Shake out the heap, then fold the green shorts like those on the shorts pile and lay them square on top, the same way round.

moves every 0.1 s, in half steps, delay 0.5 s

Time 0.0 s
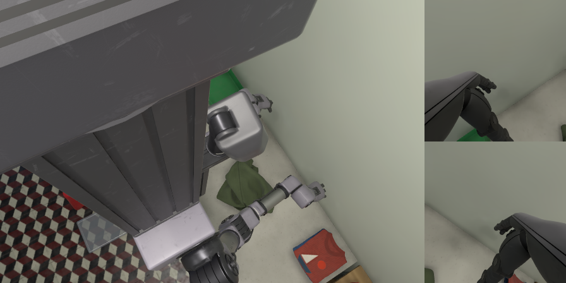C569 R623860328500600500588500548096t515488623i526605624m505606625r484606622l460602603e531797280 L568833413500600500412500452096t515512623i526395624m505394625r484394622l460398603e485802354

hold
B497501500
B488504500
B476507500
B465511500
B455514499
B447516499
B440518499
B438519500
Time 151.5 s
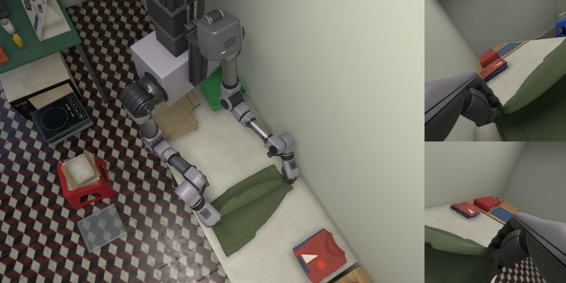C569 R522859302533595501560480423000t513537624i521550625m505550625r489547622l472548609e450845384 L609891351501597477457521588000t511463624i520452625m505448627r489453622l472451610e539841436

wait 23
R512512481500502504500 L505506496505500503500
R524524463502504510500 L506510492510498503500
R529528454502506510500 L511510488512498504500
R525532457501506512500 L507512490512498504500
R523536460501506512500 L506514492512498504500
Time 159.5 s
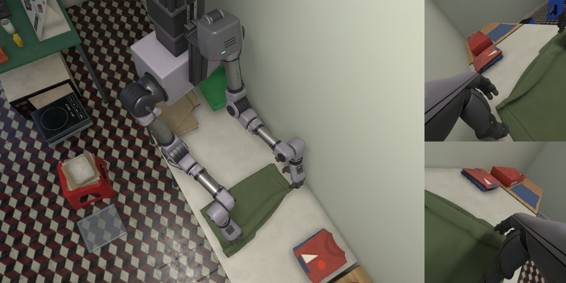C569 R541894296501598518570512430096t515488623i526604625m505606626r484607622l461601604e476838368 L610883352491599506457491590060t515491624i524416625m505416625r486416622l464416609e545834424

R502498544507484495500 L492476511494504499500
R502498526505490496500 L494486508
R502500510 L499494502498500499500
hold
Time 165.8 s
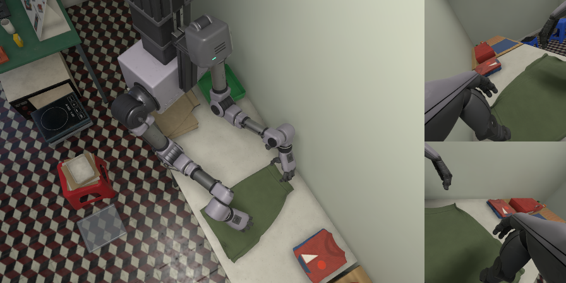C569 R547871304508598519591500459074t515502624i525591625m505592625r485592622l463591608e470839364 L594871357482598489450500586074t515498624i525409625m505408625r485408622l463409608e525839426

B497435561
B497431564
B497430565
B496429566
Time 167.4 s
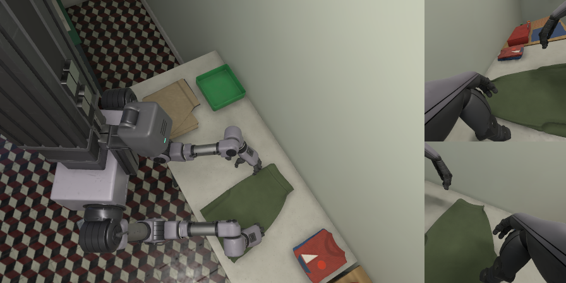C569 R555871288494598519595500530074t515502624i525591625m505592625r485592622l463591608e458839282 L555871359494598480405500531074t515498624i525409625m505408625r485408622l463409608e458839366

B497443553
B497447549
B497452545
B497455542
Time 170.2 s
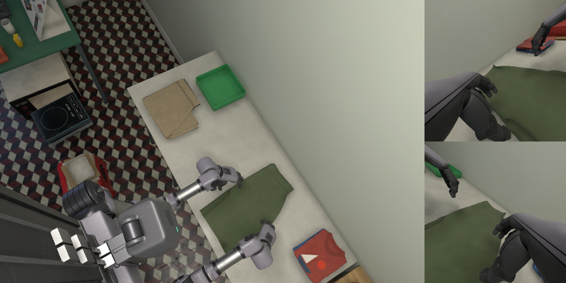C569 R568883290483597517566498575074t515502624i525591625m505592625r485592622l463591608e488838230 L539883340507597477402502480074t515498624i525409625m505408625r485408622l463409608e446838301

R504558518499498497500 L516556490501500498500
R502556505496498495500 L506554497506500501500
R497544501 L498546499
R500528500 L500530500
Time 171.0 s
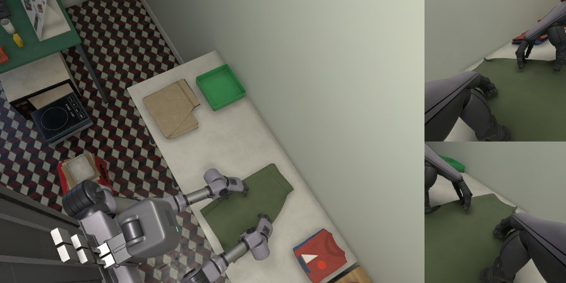C569 R570907300483597519564496577074t515502624i525591625m505592625r485592622l463591608e498832236 L548907335509597477402504480074t515498624i525409625m505408625r485408622l463409608e455833304

hold
Rr500501500
R496504498t499502500i500497500m500498500r500498500l500498501 Lt499497500i500503500m500502500r500502500l500502501
Rt500504500i499494500m500495500r501494500l501495501 Lt500494500i499506500m500505500r500505500l501504501
Ri499494500m500495500 Lt500494500m500505500r501506500l501504501
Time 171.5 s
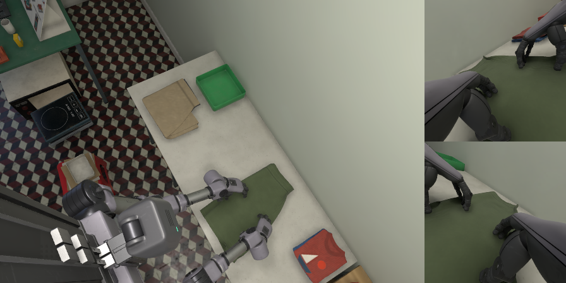C569 R571909300484597519564495577075t515501624i525591625m505591625r485591621l463591608e500831236 L548909335509597477402505480075t515498624i525409625m505409625r485408621l463409608e456833305

Rt500504500i499494500m500495500r501494500l501495500 Lt500494500i499506500m500505500r501506500l501504500
Rt500504500i499494500m500495500r501495500l501496500 Lt500494500i499505500m500505500r501506500l501505500
Rt499504500i499495500m500495500r500495500l501496500 Lt499494500i500505500m500505500l501505500
Rt499505500i500495500m500495500r500495500l501496500 Lt499494500i500505500m500505500r500505500l501505500
Ri500495500m500495500r500495500l501496500 Lt500494500i500505500m500505500r500505500l501505500
Rt500505500i500495500m500495500r500495500l501496500 Li500505500m500505500r500505500l501505500
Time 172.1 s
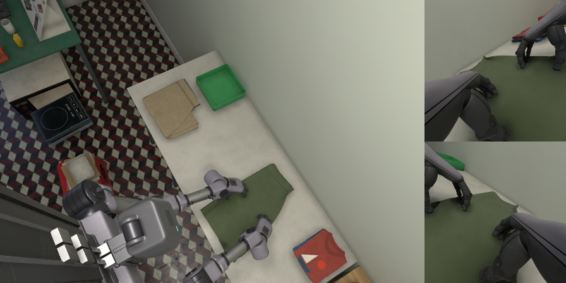C569 R571909300484597519564495577068t516503625i524585625m505588625r486587621l464585610e500831236 L549909335509597477402505480066t516495624i524415625m505413625r486412621l464413609e456833305

Rt500505500i500496500m500495500r500495500l501496500 Lt500495500i500505500m500505500r500505500l501505500
Rt500505500i500495500m500495500r500495500l501496500 Lt500495500i500505500m500505500r500505500l501505500
Rt500505500i500496500m500495500r500495500l501496500 Lt500495500i500505500m500505500r500505500l501505500
Rt500506500i500496500m500495500r500495500l501496500 Lt500495500i500505500m500505500r500505500l501505500
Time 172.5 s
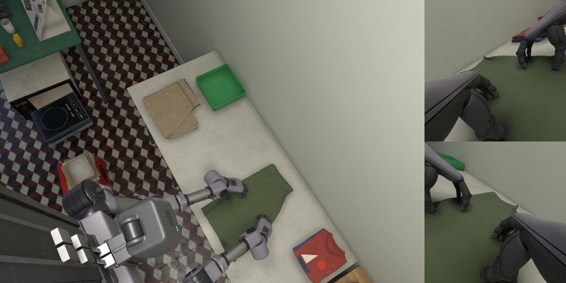C569 R571909300484597519564495577060t515506624i523579625m505583625r486582621l465580610e500831237 L549909335510597477402505480055t515490624i523421625m505418625r486416621l465420609e456833305

Rt500506500i500496500m500495500r500495500l501496500 Lt500495500i500505500m500505500r500505500l501505500
Rt500506500i500496500m500495500r500495500l501495500 Li500505500m500505500r500505500l501505500
Rt500506500i500496500m500495500r500495500l501495500 Lt499495500i500505500m500505500r500505500l501505500
Rt499506500i500496500m500495500r500495500l501495500 Li500505500m500505500r500505500l501505500
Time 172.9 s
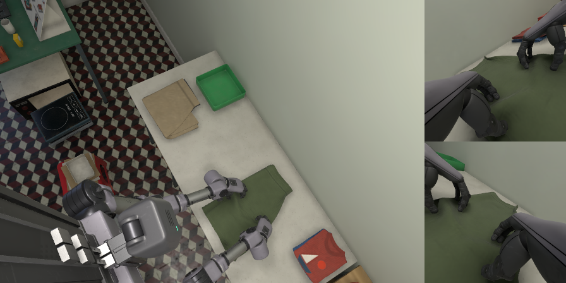C569 R571909300484597519564495577051t515509624i523572625m505578625r486578621l466574610e500831237 L549909335510597477402505480045t515485624i523428625m505423625r486420621l466427609e456833305

Rt499506500i500496500m500494500r500495500l501495500 Lt500495500i500505500m500506500r500505500l501505500
Rt500506500i500496500m500494500r500495500l501494500 Lt500495500i500505500m500506500r500505500l501505500
Rt500507500i500496500m500494500r500495500l501494500 Lt500494500i499505500m500506500r500505500l501505500
Rt500507500i500496500m500494500r500495500l501494500 Lt500494500i499506500m500506500r500505500l501505500
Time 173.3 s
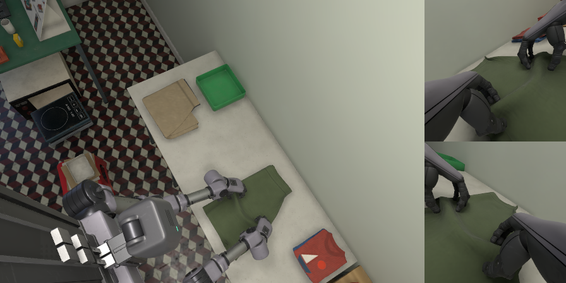C569 R571909300484597519564495577041t516514625i522567625m505573626r487573621l467569610e500831237 L549909335510597477402505480036t515482624i522434625m505428626r487424621l468433609e456833305

Rt500507500i500495500m500494500r500495500l501494500 Lt500494500i499506500m500507500r500505500l501505500
Rt500507499i500495500m500494499r500494500l501494500 Lt500493499i499507499m500507499r500505500l501505500
Rt500507499i500495500m500494499r501494500l501494500 Lt500493500i499508499m500508499r500505500l501506500
Rt500507500i499494500m500494500r501494500l501493499 Lt500493500i499507499m500508499r500505500l501506500
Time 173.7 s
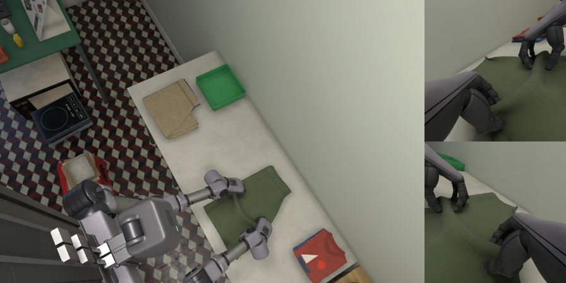C569 R571909300484597519564495577030t515520625i522563625m505568626r487569622l469562610e500831237 L549909335510597477402505480027t515478625i522439626m505433626r487429622l469439609e456833305

Ri499494500m500495500r501493499 Lt500493499i499507498m500507499r501506500l501505500
Rt500507500i499493499m500495500r501493499 Lt500490497i499507497m500504498r501507500
Rt500509499i499492498m500494500r501493499l500499500 Lt502477493i499513495m500507497r501509500
Rt500504499m500494500r501494499 Lt503467487i498518492m500510495r501511499
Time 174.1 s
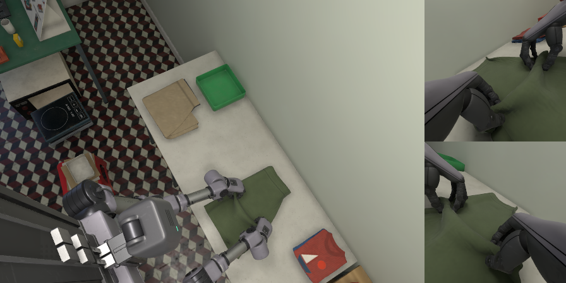C569 R571909300484597519563495577018t515527625i521558626m505561625r488564622l470555610e500831237 L549909335510597477402505480016t515473625i521445626m505438626r488434622l470446610e456832305

Ri500496499m500493499r501493499 Lt503466485i498520491r501507497
Rt500508499i500496499m500497499r501493499 Lt503468486m500508496r501508497
Rt501521495i499491497m500496497r501492499
Rt502532489i499485494m500493496 Lt503468486i498521490m500508496r500502499
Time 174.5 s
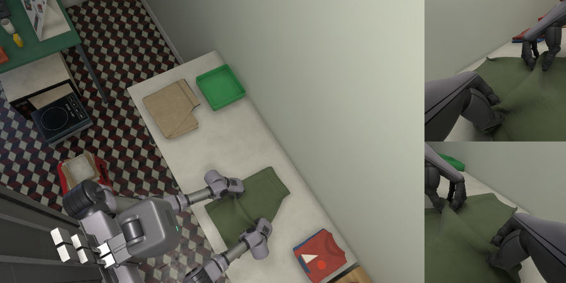C569 R571909301484597519564495577011t515529626i521554626m505556626r488558622l472549609e500831237 L549909335510597477402505480010t515470625i521448626m505442626r488439623l472451610e456832305

Rt504539483i498480491m500490495r501493497 Lm500509496r500503499
R495510493r501492496 Li498522490
Lt503467486r500502499
Rr501494497 Lr500503499
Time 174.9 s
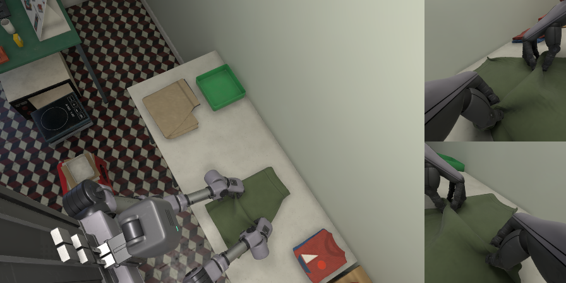C569 R571909301484597520564495577008t515529626i521552626m505553626r489553623l472549609e500831237 L549909335510597477402505480006t515467624i521448626m505445625r489447621l472452610e456832305

R495510493m500490495
R495510493498502499500 Lm500509496
Ri498479490 L492510498502500501500
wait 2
R495510493500500500500 Lm500509496
L489510499500500500500
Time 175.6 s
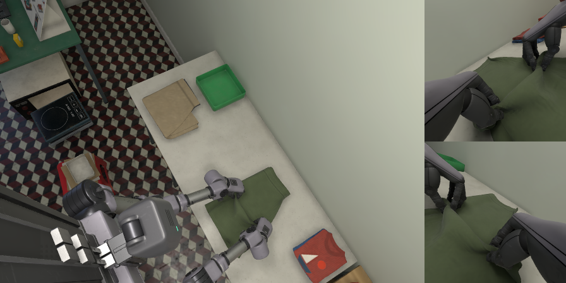C569 R571909301484597519564495577005t515532626i521551626m505552625r489551623l472549609e500831237 L549909335510597477402505480006t515467625i521448626m505445625r489448621l472452610e456832305

hold
R495510493500500500500 L492510498
L492510498500500500500
R495510493500502500500
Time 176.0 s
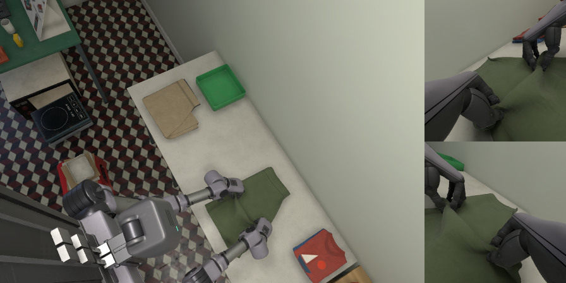C569 R571909301485597519564494577005t515532626i521551626m505551625r489551622l472549609e499831237 L549909335511597478402506480005t515467625i521448626m505445625r489448621l472452610e456833305

R495510493500502500500 L490510497500500500500t503466485
R495510493503500499500 L490510497500500500500
L492510498500500500500
R494510495500502500500 L492510498500500500500
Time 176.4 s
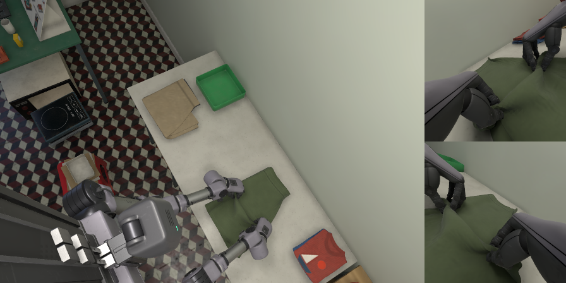C569 R571909301486597520564493577005t515532626i521551626m505551625r489551622l472549609e499831237 L549909335512597478402507480005t515467625i521448626m505445625r489448621l472452610e456833304

R494510495501502498500 L492510498500500500500
L490510497501500498500
hold
R494510495503502499500 L492510498501500498500
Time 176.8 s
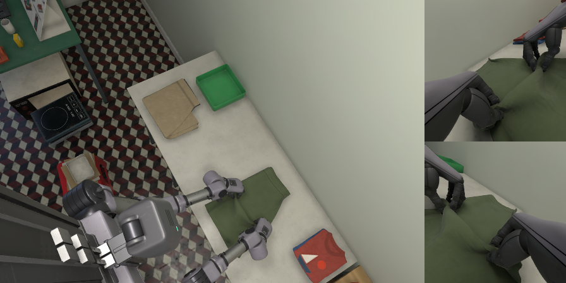C569 R571909301486597522564492576005t515532625i521551626m505551625r489551622l472549609e499832236 L549909334513597478403509479005t515467625i521448626m505445625r489448621l472452610e455833304

hold
L490510497501498498500
R494510495501500498500
L492510498501500498500
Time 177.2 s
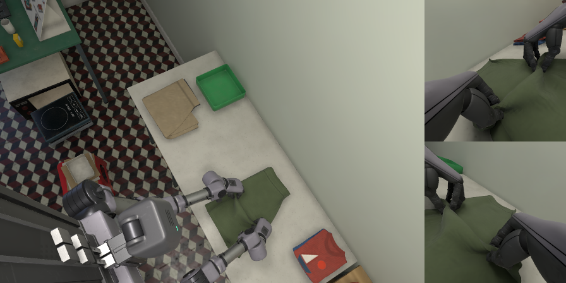C569 R571909301488597523565490576004t515532625i521551626m505551625r489551622l472549609e498832235 L549909334515596478403511479005t515467625i521448626m505445625r489448621l472452610e454834304

R494510495503502499500
L492510498500500500500
R496510495500500500500
hold
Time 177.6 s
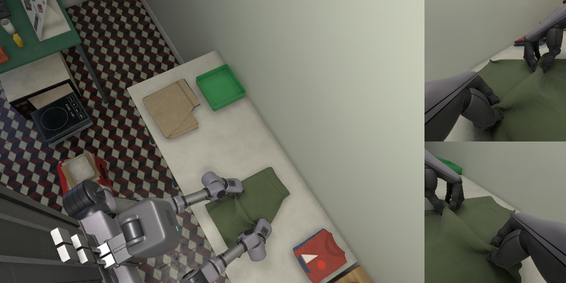C569 R571909301489596525565488575004t515532625i521551626m505551626r489551622l472549609e497833235 L549909334517596479403513478005t515467625i521448626m505446625r489448621l472452610e453834303

hold
hold
R496498498497498501500 L496498500501502503500
R496486503497494501500 L496486503500506504500
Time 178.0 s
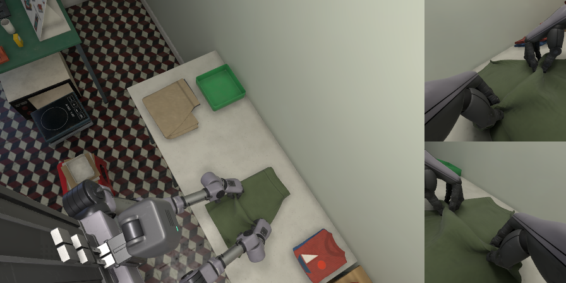C569 R571909301490596526565486574004t515532625i521552626m505551626r489551622l472549609e496833234 L549909334519596479403514478005t515467625i521448626m505446625r489448621l472452610e453835303

R501476507497492501500t504537484 L499476506500508504500r500503499
R504470509497494501500 L504470509501508503500m500508496
R505466507499496502500 L505466507
R502464505501496503500 L503464506497504501500r500503499
R501462503501498503500 L500464504
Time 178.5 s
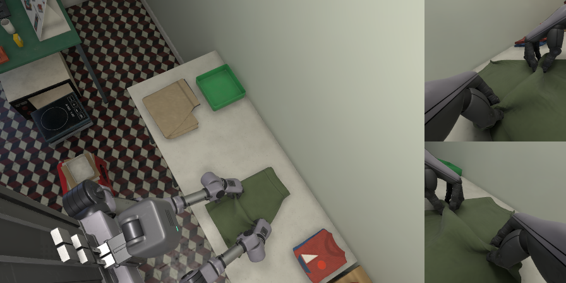C569 R571908301490596525565487575004t515532625i521551626m505552626r489551622l472549609e496833235 L549908334518596479403514479005t515467625i521448626m505446625r489448621l472452610e452835303

R502462505503498504500 L501462507496502500500
R504462505502498505500 L502462505496502500500
R504464505500498504500 L502464505495502502500
R504462505501498503500 L503462506495502502500
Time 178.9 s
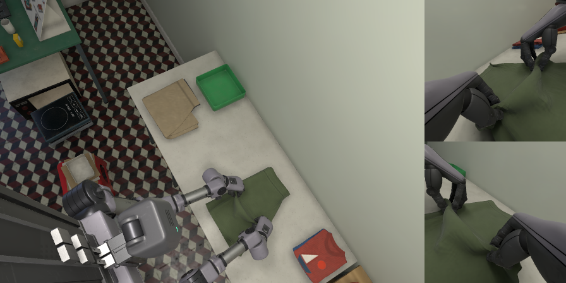C569 R571903302488596523561489578004t515532625i521551626m505551626r489550622l472549609e496833235 L549902336515597479402512483004t515466625i521448626m505447625r489449621l472452610e453835304

R502462505503498504500 L503462508496502500500
R503464504503498504500 L501462507496502500500
R503466504501498503500 L502466505497504501500
R501478503501498503500 L500478504
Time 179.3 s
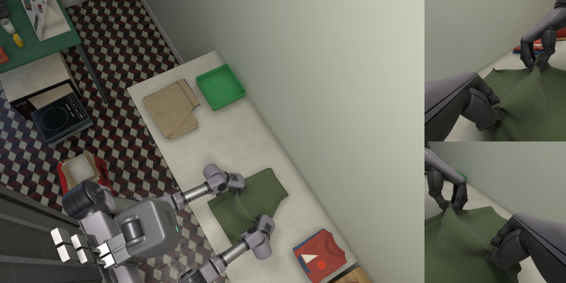C569 R571895303485596524560489579004t515532625i521551626m505551625r489550622l472549609e496833236 L549895337514596476402511485004t515466625i521448626m505447625r489450621l472452610e452835304

L501492503
hold
L500500500
hold
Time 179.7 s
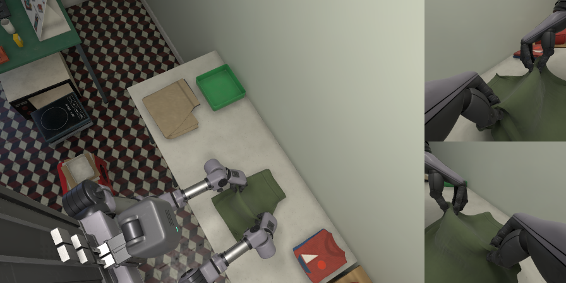C569 R572887304482595525559490580004t515532625i521551626m505551625r489550622l472549609e496833236 L550887338514595472402510486004t515466625i521448626m505447625r489450621l472452610e453834305

hold
L500500500
hold
hold
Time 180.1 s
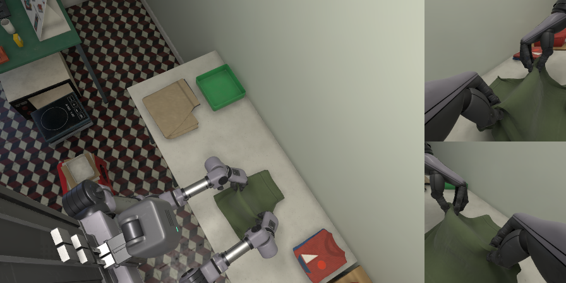C569 R572884305481595525559490580004t515532625i521551626m505551625r489550622l472549609e497832236 L550884338513595472401510487004t515467625i521448626m505447625r489450621l472452610e453834306

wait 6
R505480503 L504480505498500499500
R511460506499498502500 L508460506497500501500
R514450507 L511450508
R513450505 L511452508499502502500
R510454503 L508456506
R511452506501498503500 L509452509
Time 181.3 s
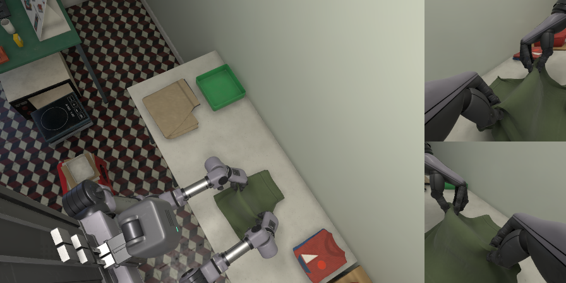C569 R572884305481595525559490580004t515532625i521551626m505551625r489550622l472549609e497832236 L550884338513595471401510487004t515467625i521448626m505447625r489450621l472452610e453834306

R512452506 L510452507497502501500
R513454505 L510452507
R512452504499500502500 L509452509
R511452506 L509454509
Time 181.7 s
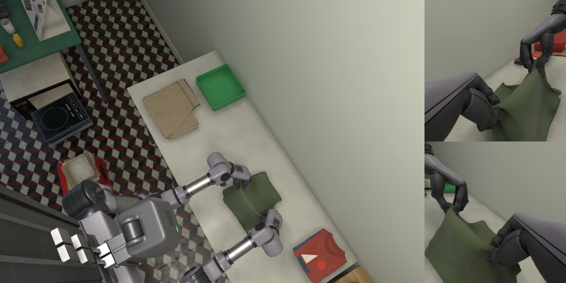C569 R574874306480595525558491581004t515532625i521551626m505551625r489550622l472549609e499831238 L552874340512595470401509487004t515466625i521448626m505447625r489450621l472452610e455833307

R513452505 L511452508
R514450507 L511450508
R515450506 L513448509
R514448507 L513448509
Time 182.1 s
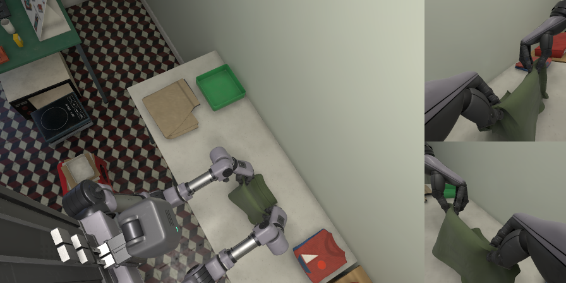C569 R576864307479594525558491581004t515532625i521551626m505551625r489550622l472549609e502828239 L554864341512594469401509488004t515466625i521448626m505447625r489450621l472452610e458831309

R513450505 L511450508
R512450506 L511450508
R512450506 L511450508
R514448507 L513450509
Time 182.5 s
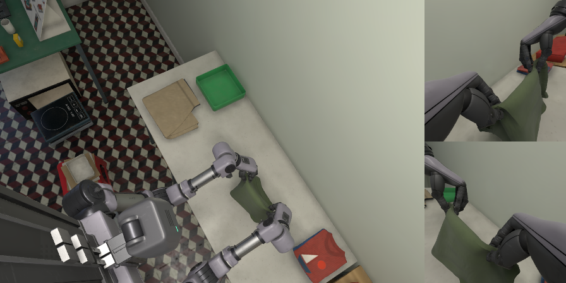C569 R579854308478594525558492581004t515532625i521551626m505551625r489549622l472549609e505825242 L556854342512594469401508488004t515466625i521448626m505447625r489450621l472452610e462828311

R515450506 L513450509
R513452505 L511452508
R510470503 L506470505
hold
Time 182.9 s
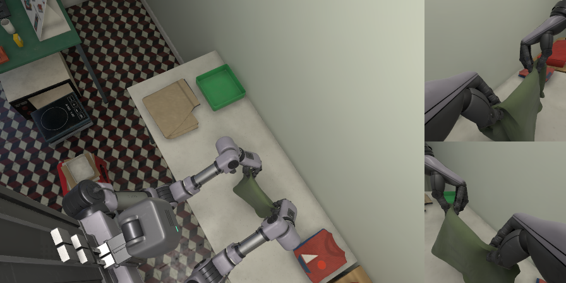C569 R581843310478594525558492581004t515532625i521551626m505551625r489549622l472549609e509821244 L559843344512594469401508488004t515466625i521448626m505447625r489450621l472452610e466824313

hold
hold
hold
hold
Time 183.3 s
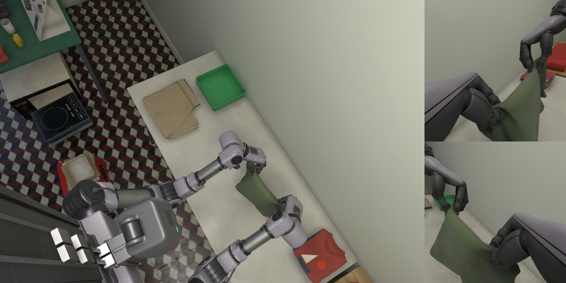C569 R584833311478594525558492581004t515532625i521551626m505551625r489549622l472549609e513817246 L562833346512594469401509488004t515466625i521448626m505447625r489450621l472452610e470820315

hold
hold
hold
hold
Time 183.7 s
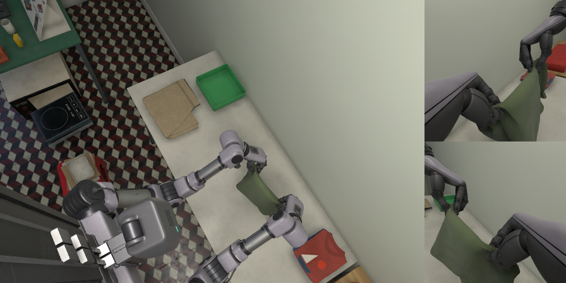C569 R584832311478594525558492581004t515532625i521551626m505551625r489549622l472549609e513816247 L562833346512594469401508488004t515466625i521448626m505447625r489450621l472452610e471819316

hold
hold
hold
hold
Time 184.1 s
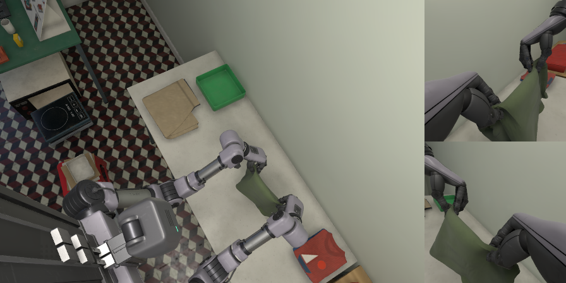C569 R584832311478594525558492581004t515532625i521551626m505551625r489549622l472549609e513816247 L562833346512594469401508488004t515466625i521448626m505447625r489450621l472452610e471819316

hold
hold
hold
hold
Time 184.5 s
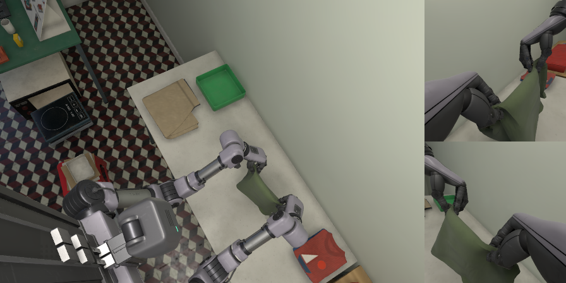C569 R584832311478594525558492581004t515532625i521551626m505551625r489549622l472549609e513816247 L562833346512594469401508488004t515466625i521448626m505447625r489450621l472452610e471819316

hold
hold
hold
hold
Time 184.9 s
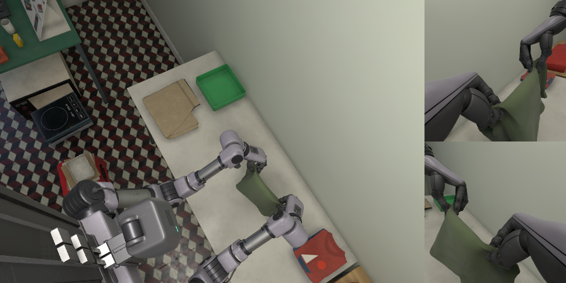C569 R584833311478594525558492581004t515532625i521551626m505551625r489549622l472549609e513816247 L562833346512594469401508488004t515466625i521448626m505447625r489450621l472452610e471819316

hold
hold
hold
hold
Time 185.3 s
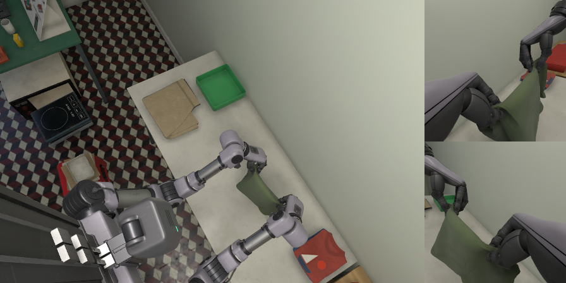C569 R584833311478594525558492581004t515532625i521551626m505551625r489549622l472549609e513816247 L562833346512594469401508488004t515466625i521448626m505447625r489450621l472452610e471819316

hold
hold
hold
hold
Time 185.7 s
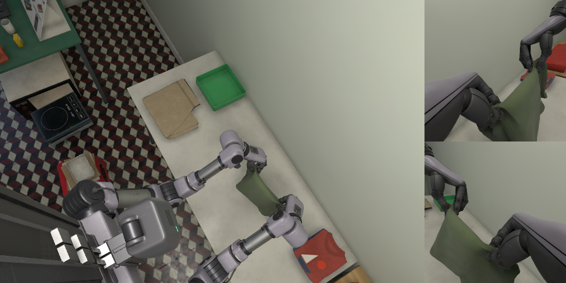C569 R584833311478594525558492581004t515532625i521551626m505551625r489549622l472549609e513816247 L562833346512594469401508488004t515466625i521448626m505447625r489450621l472452610e471819316

hold
hold
hold
hold
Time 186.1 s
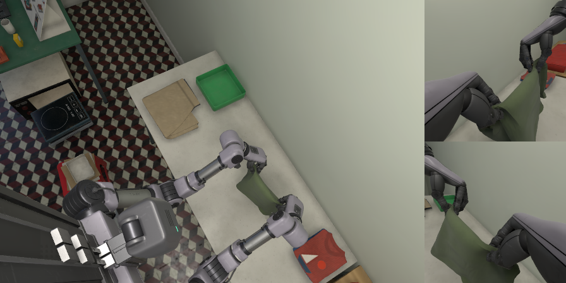C569 R584833311478594525558492581004t515532625i521551626m505551625r489549622l472549609e513816247 L562833346512594469401508488004t515466625i521448626m505447625r489450621l472452610e471819316

hold
hold
hold
B500501500
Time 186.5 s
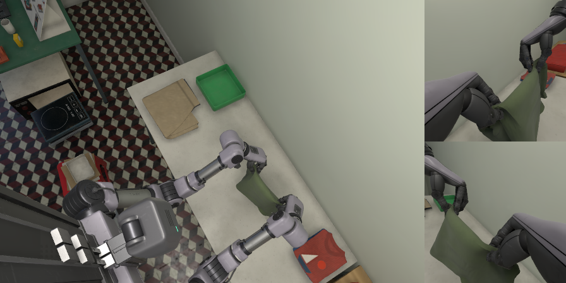C569 R584833311478594525558492581004t515532625i521551626m505551625r489549622l472549609e513816247 L562833346512594469401508488004t515466625i521448626m505447625r489450621l472452610e471819316

B500506500
R500500500 B499512500
B498519500
B498525500
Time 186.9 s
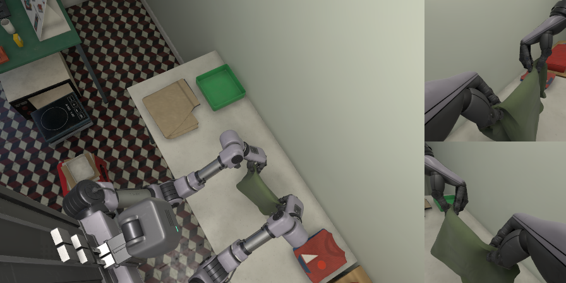C569 R584833311478594525558492581004t515532625i521551626m505551625r489549622l472549609e513816247 L562833346512594469401508488004t515466625i521448626m505447625r489450621l472452610e471819316

B497532499
B497538499
B496544499
B496549499
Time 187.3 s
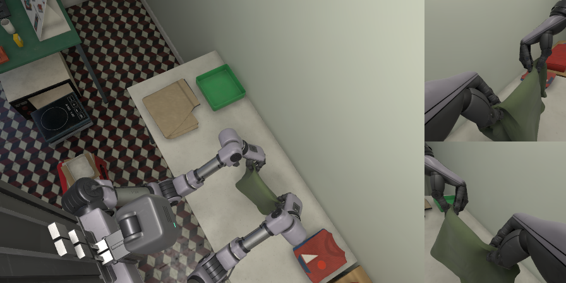C569 R582832314478594525558492581004t515532625i521551626m505551625r489549622l472549609e512816249 L560832348512594469401508488004t515466625i521448626m505447625r489450621l472452610e470819318

B495554499
B495559499
B495563500
B494565500
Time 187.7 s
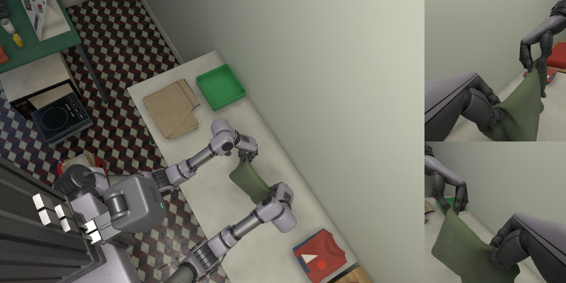C569 R574833325478594525558492581004t515532625i521551626m505551625r489549622l472549609e504816259 L552833360512594469401508488004t515466625i521448626m505447625r489450621l472452610e462819328

B494570499
B494570499
B494571499
B494574499
